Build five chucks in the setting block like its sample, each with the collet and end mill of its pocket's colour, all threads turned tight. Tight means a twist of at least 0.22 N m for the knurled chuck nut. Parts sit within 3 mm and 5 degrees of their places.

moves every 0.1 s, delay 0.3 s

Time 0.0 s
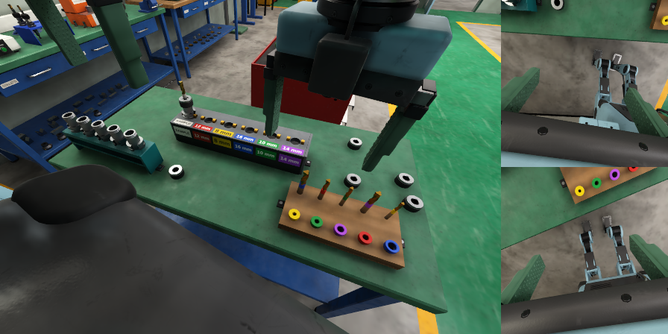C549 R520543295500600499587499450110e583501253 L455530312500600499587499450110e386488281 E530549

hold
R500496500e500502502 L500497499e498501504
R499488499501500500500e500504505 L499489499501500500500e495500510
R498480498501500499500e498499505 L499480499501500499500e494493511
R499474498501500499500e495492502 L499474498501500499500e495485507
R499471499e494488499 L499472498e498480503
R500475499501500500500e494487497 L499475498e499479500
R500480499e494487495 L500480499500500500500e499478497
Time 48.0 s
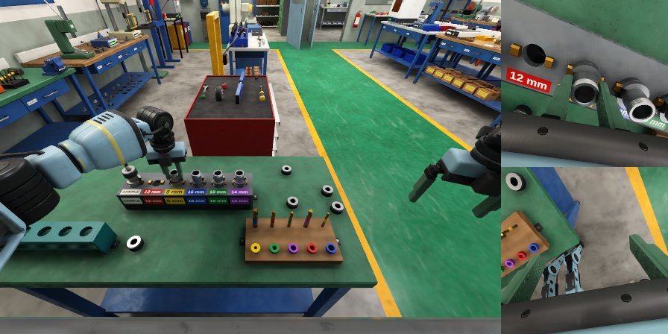C542 R606590317500600500594500467110e644547250 L435625372500600500599500514031e401564302 E500542

hold
L500502500500500500517
hold
hold
hold
hold
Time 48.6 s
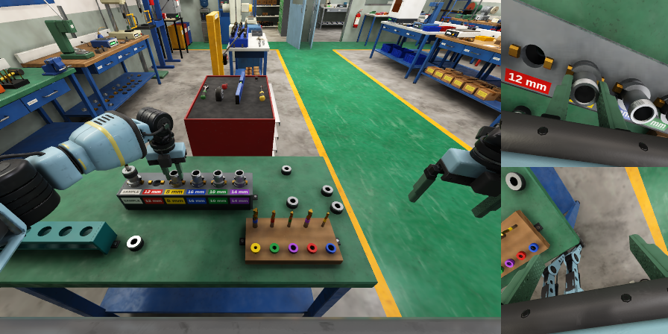C542 R606590317500600500594500467110e644547251 L435625372500600500599500514031e401564302 E500542

L500498499
L500495499
L499484500
L498472499
L489467495500497500500
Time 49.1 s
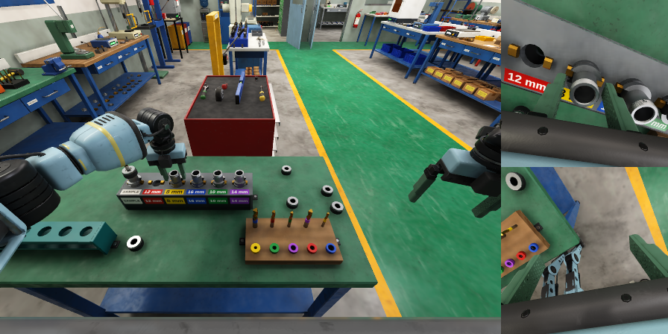C542 R606590317500600500594500467110e644547250 L435625371500600500599500514048e401564302 E500542

L478470491500492500506
L462478485500487500500
L449487479500484499500
L441495476500482499500
L440500475500481500500
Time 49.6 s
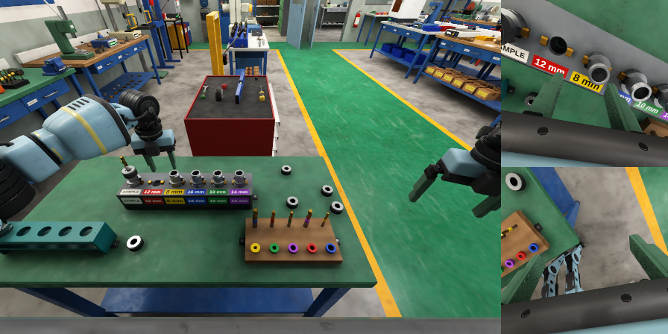C542 R606590317500600500594500467110e644547250 L428611369500600501598500522054e395558300 E500542

L441503475500481500500
L441504475499482500500
L441506476499482500500
L441507476500481500500
L440507475500481500500
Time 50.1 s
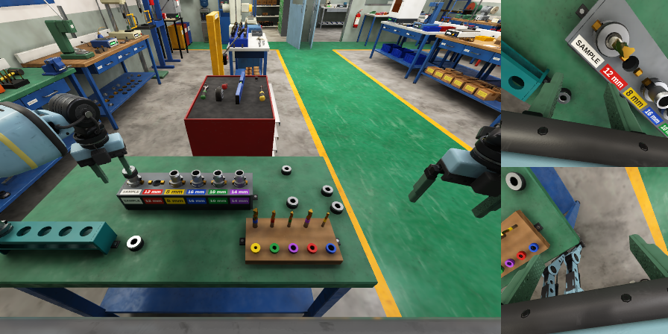C542 R606590317500600500594500467110e644547250 L396609356500600501584499554054e375557283 E500542

L441507475500482500500
L441506476500481500500
L441506476500481500500
L441506476500482500500
L441505475500482500500
